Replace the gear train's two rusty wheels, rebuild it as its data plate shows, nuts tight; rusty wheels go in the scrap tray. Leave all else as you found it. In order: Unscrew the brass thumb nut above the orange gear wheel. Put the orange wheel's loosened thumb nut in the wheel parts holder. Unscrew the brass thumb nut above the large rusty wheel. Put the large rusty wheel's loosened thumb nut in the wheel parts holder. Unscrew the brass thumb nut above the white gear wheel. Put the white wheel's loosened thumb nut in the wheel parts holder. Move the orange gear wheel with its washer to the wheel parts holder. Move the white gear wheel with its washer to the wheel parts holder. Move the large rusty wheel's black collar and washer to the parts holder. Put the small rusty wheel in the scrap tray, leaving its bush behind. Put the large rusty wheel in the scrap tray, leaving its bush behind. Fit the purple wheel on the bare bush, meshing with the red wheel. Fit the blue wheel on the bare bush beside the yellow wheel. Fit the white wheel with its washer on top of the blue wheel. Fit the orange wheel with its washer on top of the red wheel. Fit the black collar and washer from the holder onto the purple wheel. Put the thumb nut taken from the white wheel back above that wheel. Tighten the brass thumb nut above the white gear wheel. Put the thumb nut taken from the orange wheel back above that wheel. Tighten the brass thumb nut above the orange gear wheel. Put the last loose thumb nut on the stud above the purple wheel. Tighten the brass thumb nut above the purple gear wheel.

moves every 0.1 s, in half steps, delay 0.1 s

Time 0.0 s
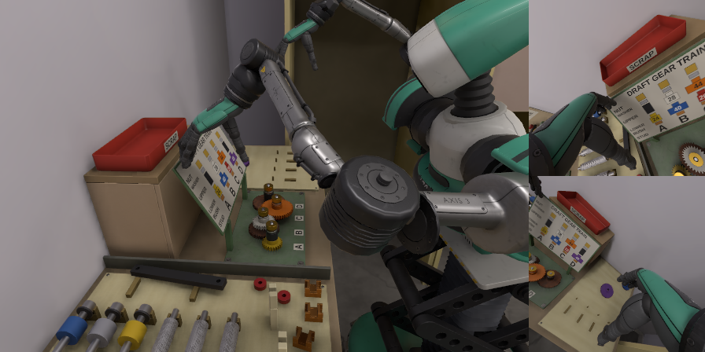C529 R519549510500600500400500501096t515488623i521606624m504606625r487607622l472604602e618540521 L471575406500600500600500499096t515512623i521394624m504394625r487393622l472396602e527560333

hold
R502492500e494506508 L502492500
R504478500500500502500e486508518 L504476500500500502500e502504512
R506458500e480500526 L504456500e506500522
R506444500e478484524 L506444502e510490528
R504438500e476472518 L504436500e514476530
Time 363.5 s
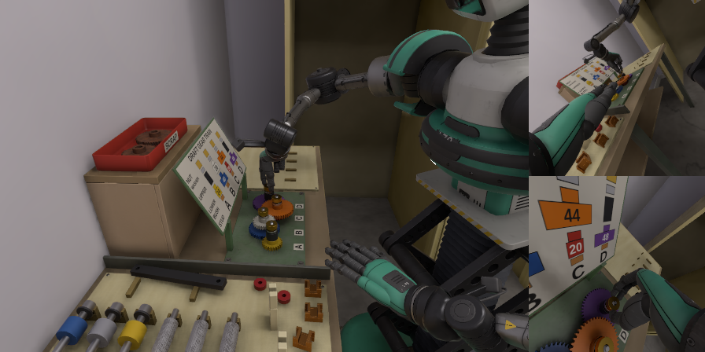C529 R497622459500600500483500599022t510527624i524564625m507564624r490542556l478542551e542563506 L542628362476588540546547425030t555396574i527356597m504347602r483355598l460378585e613552274

R532426516500462500500t504489500i500511500m500513501r500499506l501498505e537456543
R550428523500452500500t504492500i500508500m500509500r500499505l500499504
R558438527500450500500m500504500l501498504
R552454523500460500500r500498503l501498503
R538470515500474500500r500498503l501499503
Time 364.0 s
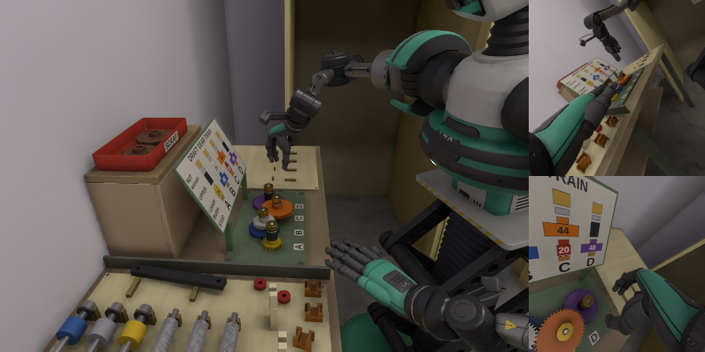C529 R507606463499600500451500587044t514517624i524576625m507577625r490541561l478539556e552552517 L542628362476588540546547425030t555396574i527356597m504347602r483355598l460378585e613552274

R518486508t501500500r500499503
R506496504502496498500
Rr500501502l500500501
Rl500500501
hold
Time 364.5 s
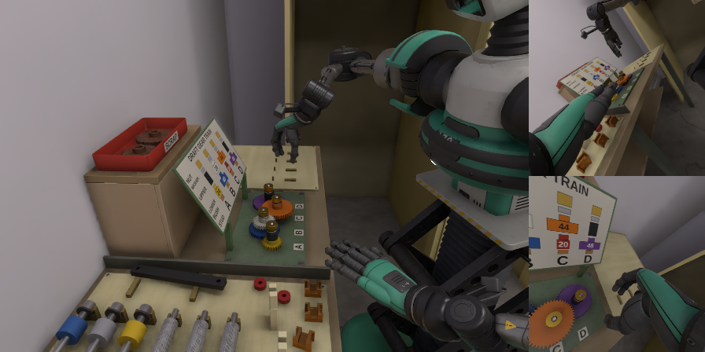C529 R510603465500600500444500583045t515517624i524576625m507577625r490540565l479539559e559550521 L542628362476588540546547425030t555396574i527356597m504347602r483355598l460378585e613552274

hold
hold
hold
hold
hold
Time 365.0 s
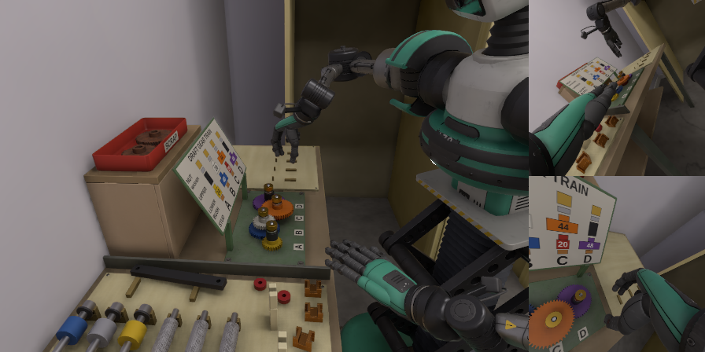C529 R510603465500600500444500583045t515517624i524576625m507577625r490540566l478539559e559550521 L542628362476588540546547425030t555396574i527356597m504347602r483355598l460378585e613552274

hold
hold
hold
hold
hold
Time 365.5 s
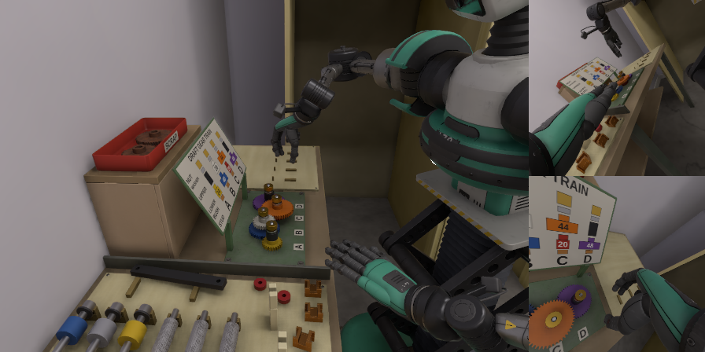C529 R510603465500600500444500583045t515517624i524576625m507577625r490540566l478539559e559550521 L542628362476588540546547425030t555396574i527356597m504347602r483355598l460378585e613552274

done
